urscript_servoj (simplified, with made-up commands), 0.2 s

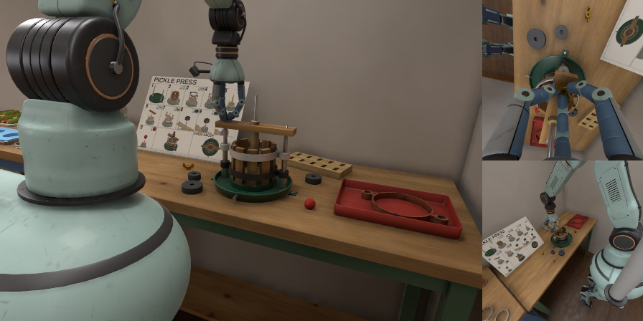R joints -2 20 110 0 45 16, 455 15 198, 0 0 -100, 97 -25 0, 9, tips 0 -12 146, 14 8 146, -9 5 145. Torso joints 315. Base. Camera -321 -384 366, 86 39 -32, 42 -91 2
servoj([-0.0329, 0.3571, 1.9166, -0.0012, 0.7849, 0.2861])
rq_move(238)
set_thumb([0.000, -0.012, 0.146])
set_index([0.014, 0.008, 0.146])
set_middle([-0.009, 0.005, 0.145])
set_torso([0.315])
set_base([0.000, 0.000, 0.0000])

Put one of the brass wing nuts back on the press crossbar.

servoj([-0.0404, 0.3568, 1.9205, -0.0036, 0.7805, 0.7577])
rq_move(255)
set_thumb([0.002, -0.001, 0.140])
set_index([0.000, -0.003, 0.137])
set_middle([-0.001, 0.001, 0.141])
set_base([0.000, 0.000, -0.0001])
